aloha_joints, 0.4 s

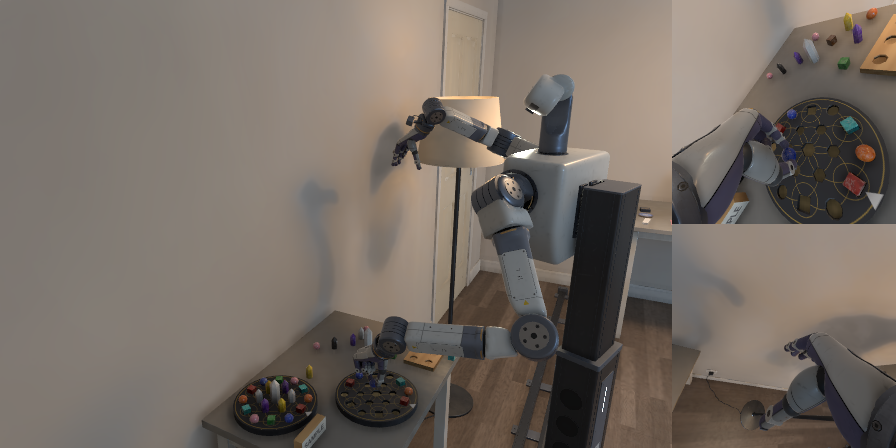R joints 98 23 -70 91 -116 97 -119, 605 -54 572, 0 0 -100, 100 0 0, 96, tips 15 -12 123, 21 106 124, 4 106 125, -13 107 122, -28 104 102. L joints -38 19 35 108 59 -54 -43, 266 459 78, 0 0 -100, -99 15 0, 9, tips 15 -30 124, 16 -63 125, 7 -44 64, -10 -42 57, -21 -41 52. Torso joints 847. Camera -529 1269 886, 72 -62 -30, -66 -75 -2
[-0.672, 0.324, 0.615, 1.881, 1.028, -0.938, -0.757, 0.09, 0.015, -0.030, 0.124, 0.016, -0.063, 0.125, 0.007, -0.044, 0.064, -0.010, -0.042, 0.057, -0.021, -0.041, 0.052, 1.714, 0.400, -1.222, 1.584, -2.032, 1.700, -2.070, 1.00, 0.015, -0.012, 0.123, 0.021, 0.106, 0.124, 0.004, 0.106, 0.125, -0.013, 0.107, 0.122, -0.028, 0.104, 0.102, 0.847]

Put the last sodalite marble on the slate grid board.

[-0.842, 0.330, 0.653, 1.819, 1.334, -0.937, -1.185, 0.00, 0.016, -0.032, 0.123, 0.016, -0.060, 0.124, 0.007, -0.044, 0.067, -0.010, -0.041, 0.059, -0.021, -0.040, 0.054, 1.714, 0.400, -1.222, 1.582, -2.033, 1.699, -2.071, 1.00, 0.015, -0.012, 0.123, 0.021, 0.106, 0.124, 0.004, 0.106, 0.125, -0.013, 0.107, 0.122, -0.028, 0.104, 0.102, 0.847]
